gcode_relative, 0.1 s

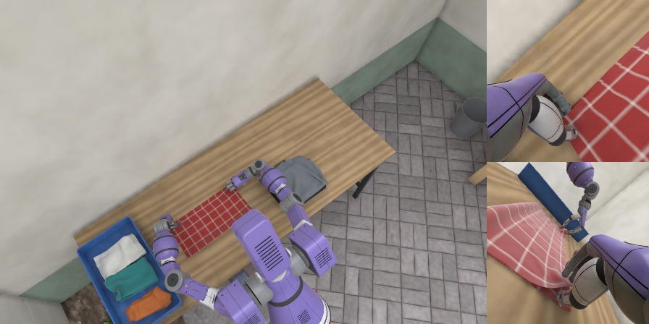R 621 -157 33, 26 39 -88, 3 91 41, 24, tips 15 27 125, 21 66 125, 4 66 126, -13 67 122. L 640 237 30, -24 0 -97, -94 26 24, 14, tips 15 -32 124, 20 -61 125, 4 -61 125, -13 -61 122. Base. Camera -80 186 1983, 37 -22 -90, -60 -80 -5

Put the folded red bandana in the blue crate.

T1 G91 G1 X4.0 Y-4.8 Z5.2 A0.0 B0.0 C0.0 S31.4
T1 M100 (ring) 0.0 -1.2 0.0
T2 G91 G1 X5.8 Y2.1 Z4.9 A0.0 B0.0 C0.0 S29.5
T2 M100 (thumb) 0.0 -1.8 0.0
T2 M100 (index) 0.2 1.8 -0.1
T2 M100 (middle) 0.0 1.8 0.0
T2 M100 (ring) -0.4 1.1 0.0
